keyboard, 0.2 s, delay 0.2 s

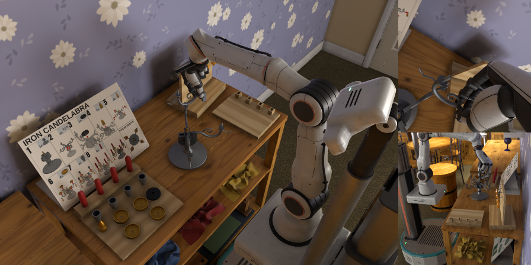R 11 911 1089, 30 95 -5, -45 18 87, 4, tips 21 53 176, 34 78 178, 8 78 177, -14 60 80, -31 59 72. Base. Camera 1154, 1 72 69, 100 -1 0

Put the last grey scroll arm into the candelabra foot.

> a23 f3 s29 i4 e6 x4
